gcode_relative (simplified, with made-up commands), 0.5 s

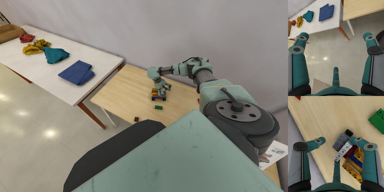R 432 -463 88, -26 -41 -87, 46 74 -49, 70, tips 0 -40 146, 37 26 147, -36 25 147. L 347 465 495, 66 -35 -66, -56 -82 -12, 142, tips 0 82 147, 71 -41 147, -71 -41 147. Base. Head -32 55. Camera 85 -37 756, 49 -31 -82, -53 -85 0

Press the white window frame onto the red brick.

T1 G91 G1 X-2.2 Y-2.5 Z2.0 A0.0 B0.0 C0.0 S71.6
T1 M100 (thumb) 0.0 -7.4 0.1
T1 M100 (index) 10.3 7.6 5.8
T1 M100 (middle) -11.2 7.6 5.4
T2 G91 G1 X0.3 Y-0.4 Z0.1
